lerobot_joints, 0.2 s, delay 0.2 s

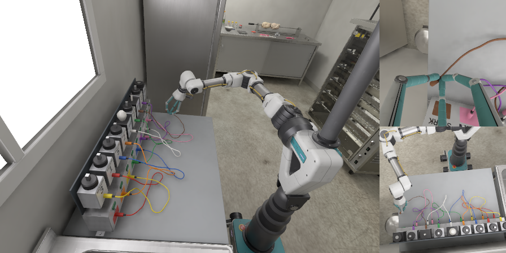R joints 112 79 -110 103 76 -69 -43, 624 -564 44, 36 -12 -93, 35 94 1, 3, tips 0 -15 199, 4 1 199, -4 1 200. Torso joints 274. Base. Camera 533 520 781, -4 -79 -61, -100 -2 9
{"j1.pos": 112.1, "j2.pos": 79.0, "j3.pos": -110.4, "j4.pos": 102.8, "j5.pos": 75.9, "j6.pos": -68.8, "j7.pos": -42.6, "grip.pos": 2, "thumb_x.pos": 0.0, "thumb_y.pos": -15.3, "thumb_z.pos": 198.5, "index_x.pos": 4.2, "index_y.pos": 1.1, "index_z.pos": 199.1, "middle_x.pos": -4.0, "middle_y.pos": 0.6, "middle_z.pos": 200.0, "t1.pos": 273.9, "forward.pos": 0.0, "left.pos": 0.0, "turn_left.pos": 0.0}

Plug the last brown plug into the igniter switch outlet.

{"j1.pos": 113.8, "j2.pos": 76.8, "j3.pos": -110.7, "j4.pos": 98.5, "j5.pos": 83.7, "j6.pos": -64.9, "j7.pos": -63.2, "grip.pos": 3, "thumb_x.pos": 0.0, "thumb_y.pos": -9.3, "thumb_z.pos": 196.5, "index_x.pos": -6.0, "index_y.pos": -3.9, "index_z.pos": 195.1, "middle_x.pos": 7.7, "middle_y.pos": -4.4, "middle_z.pos": 195.5, "t1.pos": 274.4, "forward.pos": 0.1, "left.pos": 0.1, "turn_left.pos": 0.0}
